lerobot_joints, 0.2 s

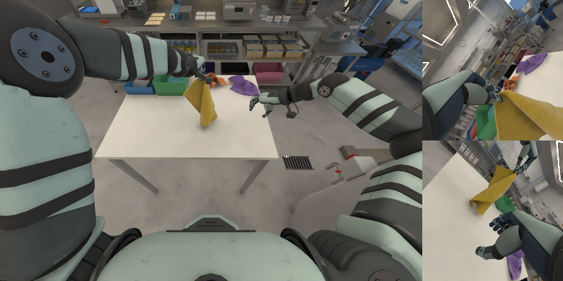R joints 105 53 76 85 42 -26 -102, 579 -209 964, 9 15 -98, 52 84 18, 50, tips 13 8 104, 18 70 105, 3 71 105, -11 71 102. L joints 146 -5 17 89 4 2 -4, 655 37 1085, 35 -9 -93, -89 26 -37, 0, tips 12 -32 106, 17 -43 106, 2 -43 108, -11 -38 102. Torso joints 692. Base. Head 0 56. Camera 126 -2 1413, 56 0 -83, 0 -100 0
{"right_j1.pos": 105.3, "right_j2.pos": 52.9, "right_j3.pos": 75.9, "right_j4.pos": 84.9, "right_j5.pos": 42.3, "right_j6.pos": -26.1, "right_j7.pos": -102.2, "right_grip.pos": 62, "right_thumb_x.pos": 12.9, "right_thumb_y.pos": 7.6, "right_thumb_z.pos": 104.3, "right_index_x.pos": 17.6, "right_index_y.pos": 70.3, "right_index_z.pos": 105.2, "right_middle_x.pos": 3.1, "right_middle_y.pos": 70.6, "right_middle_z.pos": 105.2, "right_ring_x.pos": -10.6, "right_ring_y.pos": 70.9, "right_ring_z.pos": 102.3, "left_j1.pos": 146.0, "left_j2.pos": -5.4, "left_j3.pos": 17.2, "left_j4.pos": 89.0, "left_j5.pos": 4.0, "left_j6.pos": 1.9, "left_j7.pos": -4.2, "left_grip.pos": 0, "left_thumb_x.pos": 11.9, "left_thumb_y.pos": -32.0, "left_thumb_z.pos": 106.2, "left_index_x.pos": 17.4, "left_index_y.pos": -43.5, "left_index_z.pos": 105.9, "left_middle_x.pos": 2.0, "left_middle_y.pos": -42.5, "left_middle_z.pos": 107.6, "left_ring_x.pos": -10.8, "left_ring_y.pos": -38.2, "left_ring_z.pos": 101.7, "t1.pos": 691.7, "forward.pos": 0.0, "left.pos": 0.0, "turn_left.pos": 0.0, "pan.pos": 0.0, "tilt.pos": 56.0}

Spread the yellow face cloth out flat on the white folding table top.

{"right_j1.pos": 105.3, "right_j2.pos": 52.8, "right_j3.pos": 75.9, "right_j4.pos": 84.9, "right_j5.pos": 42.3, "right_j6.pos": -26.1, "right_j7.pos": -102.2, "right_grip.pos": 62, "right_thumb_x.pos": 12.8, "right_thumb_y.pos": 7.0, "right_thumb_z.pos": 104.1, "right_index_x.pos": 17.1, "right_index_y.pos": 71.2, "right_index_z.pos": 104.7, "right_middle_x.pos": 3.9, "right_middle_y.pos": 71.0, "right_middle_z.pos": 105.2, "right_ring_x.pos": -10.3, "right_ring_y.pos": 71.1, "right_ring_z.pos": 101.8, "left_j1.pos": 145.9, "left_j2.pos": -2.8, "left_j3.pos": 16.3, "left_j4.pos": 89.4, "left_j5.pos": -1.3, "left_j6.pos": 0.9, "left_j7.pos": -9.4, "left_grip.pos": 1, "left_thumb_x.pos": 15.1, "left_thumb_y.pos": -56.7, "left_thumb_z.pos": 97.2, "left_index_x.pos": 16.5, "left_index_y.pos": -32.0, "left_index_z.pos": 101.5, "left_middle_x.pos": 4.0, "left_middle_y.pos": -32.6, "left_middle_z.pos": 102.2, "left_ring_x.pos": -10.7, "left_ring_y.pos": -38.0, "left_ring_z.pos": 101.6, "t1.pos": 691.8, "forward.pos": 0.3, "left.pos": 0.1, "turn_left.pos": 0.0, "pan.pos": 0.0, "tilt.pos": 56.0}
